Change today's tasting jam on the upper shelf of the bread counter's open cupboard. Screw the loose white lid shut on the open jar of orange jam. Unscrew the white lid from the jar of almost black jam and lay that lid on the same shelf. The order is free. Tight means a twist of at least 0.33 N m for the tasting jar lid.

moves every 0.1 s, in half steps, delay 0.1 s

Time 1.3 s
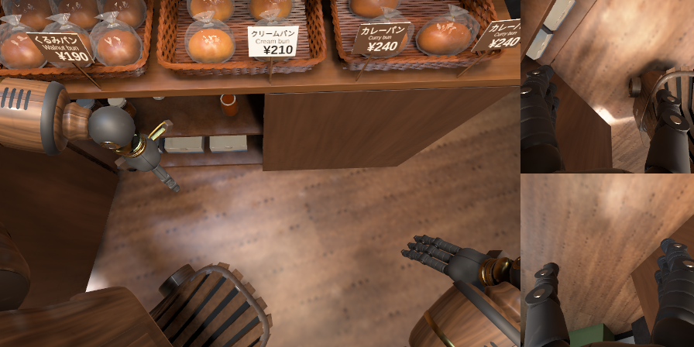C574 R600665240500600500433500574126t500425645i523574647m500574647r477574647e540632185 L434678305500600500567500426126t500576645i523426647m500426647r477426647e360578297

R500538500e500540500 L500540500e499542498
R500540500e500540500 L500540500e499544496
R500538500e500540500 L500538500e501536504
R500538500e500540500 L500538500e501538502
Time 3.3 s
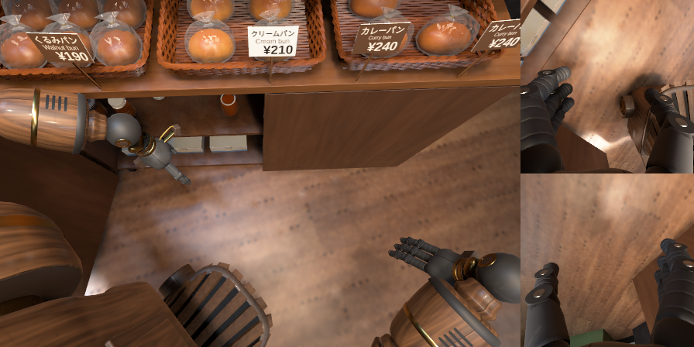C574 R600681240500600500433500574126t500425645i523574647m500574647r477574647e540650185 L439703314527596494561478424093t500559646i523448647m500448647r477448647e361591301

L514514544516498467500t500492499i500511500m500511500r500511500
L512510542519498470500t500491499i500504500m500504500r500504500
L508506543523496471500t500490500i500505500m500505500r500505500
L506504542525494472500t500490500
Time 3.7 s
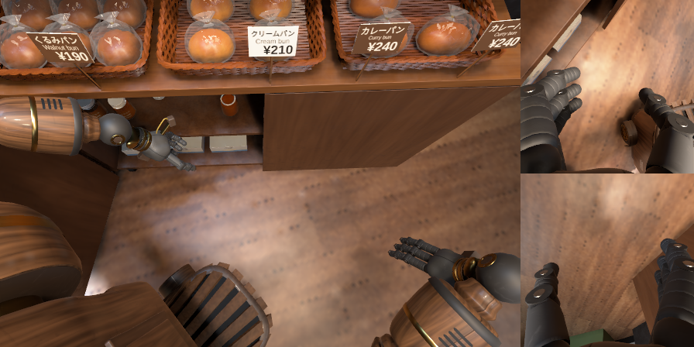C574 R600681240500600500433500574126t500425645i523574647m500574647r477574647e540650185 L443706324550587505556473422075t500551645i523458647m500458647r477458647e358595296

L503502539526492476500t500498500
L501498539527490478500t500487499i500509499m500509499r500509499
L495498541528488482500t500496500i500501500m500501500r500501500
L490496540529488484500t500498500
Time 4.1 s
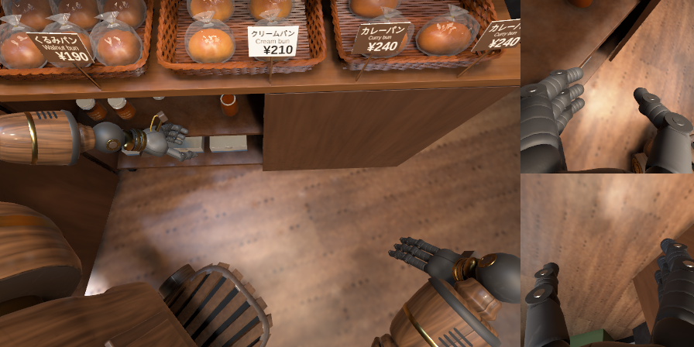C574 R600681240500600500433500574126t500425645i523574647m500574647r477574647e540650185 L444706334563573525557479420061t500542645i523464647m500464647r477464647e355601289

L490494538531486485500t500501500i500496500m500496500r500496500
L487494541530482489500
L483494544529480492500
L481492545529478494500
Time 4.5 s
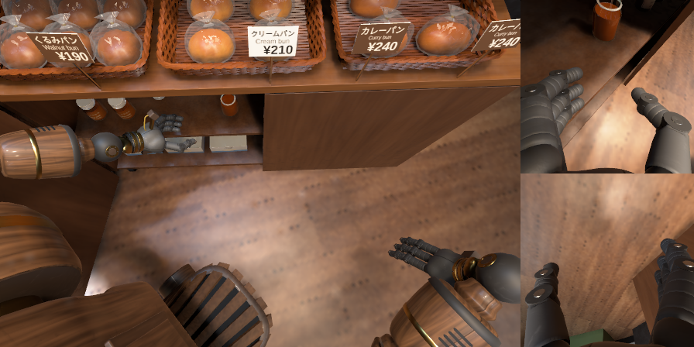C574 R600681240500600500433500574126t500425645i523574647m500574647r477574647e540650185 L441704344565558548564491424063t500542645i523461647m500461647r477461647e354609280

L481490545530478496500
L478490546527476499500
L476490548525474499500
L474490549523472502500
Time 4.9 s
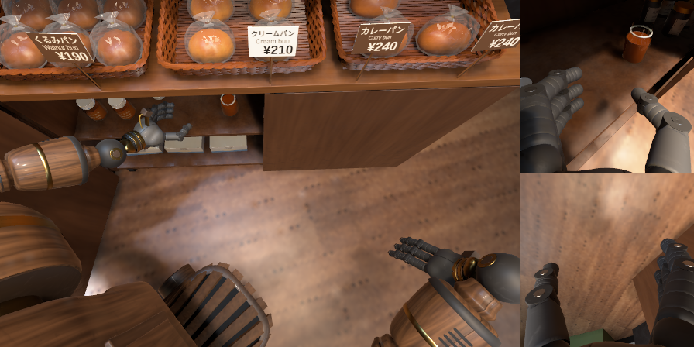C574 R600681240500600500433500574126t500425645i523574647m500574647r477574647e540650185 L436702355556544570577504436063t500542645i523460647m500460647r477460647e355617273

L472488549521470502500
L471488552518468505500
L469492552514468506500
L466492549512468507500
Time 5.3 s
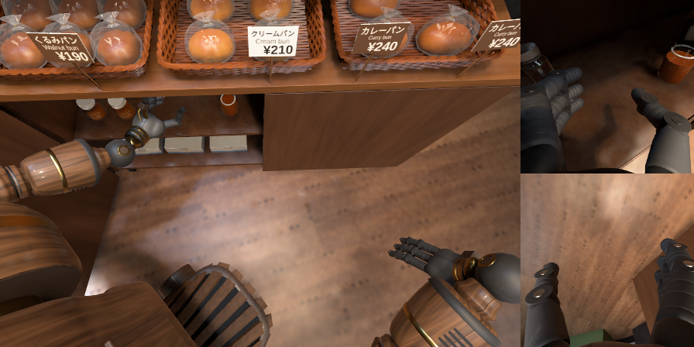C574 R600681240500600500433500574126t500425645i523574647m500574647r477574647e540650185 L429699366537534586589515456063t500542645i523460647m500460647r477460647e359625270

L463496548511466509500
L465498545507464510500
L466502541501464510500
L467506536497466511500
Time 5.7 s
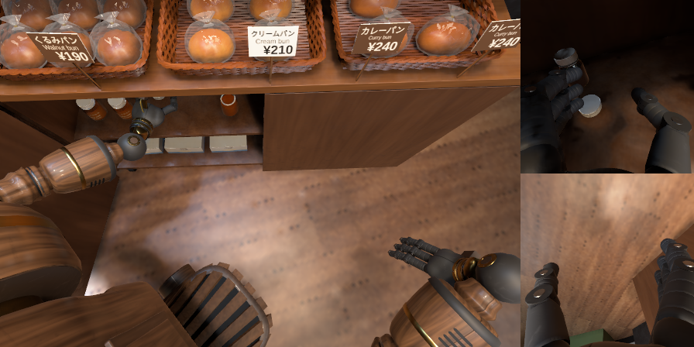C574 R600681240500600500433500574126t500425645i523574647m500574647r477574647e540650185 L421699377511530595596523482064t500542645i523460647m500460647r477460647e365632270

L469512530493470510500
L475514524490472509500
L483518519491478507500
L487522520493486504500
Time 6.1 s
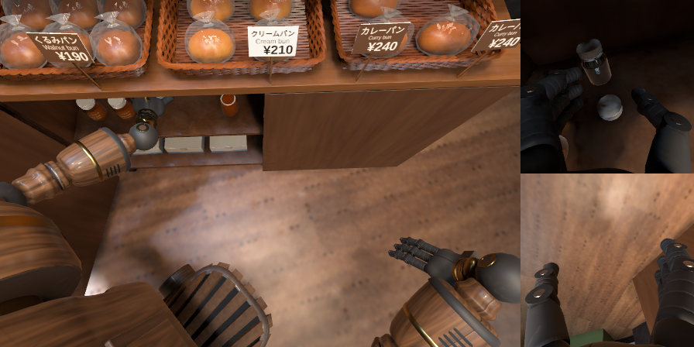C574 R600681240500600500433500574126t500425645i523574647m500574647r477574647e540650185 L414702383487535593595530502064t500542645i523460647m500460647r477460647e372638272

L492516515497492503500
hold
L500500500
hold
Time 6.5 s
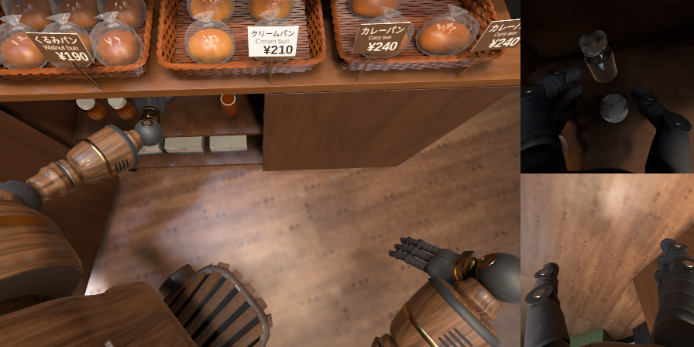C574 R600681240500600500433500574126t500425645i523574647m500574647r477574647e540650185 L413705386482537591595532506064t500542645i523460647m500460647r477460647e377641273

L500500500t500499500i500501500m500501500r500501500
L501510502t500497500
L499522504t500491499i500504500m500504500r500504500
L498532507t500496500i500502500m500502500r500502500
L498538507t500491499i500506500m500506500r500506500
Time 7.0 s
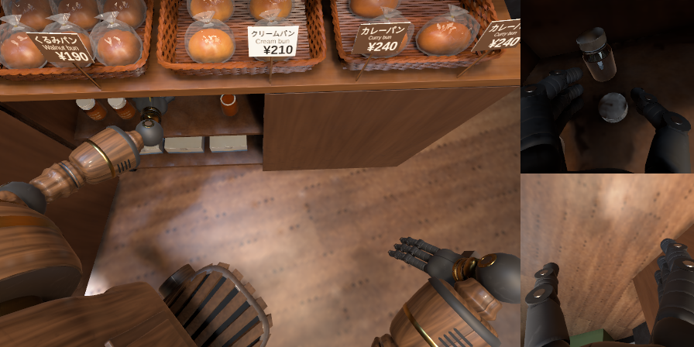C574 R600681240500600500433500574126t500425645i523574647m500574647r477574647e540650185 L413707386482537591595532506060t500539645i523461647m500461647r477461647e379642273

L500532506t500503500i500499500m500499500r500499500
L501526502i500499500m500499500r500499500
L500516500
hold
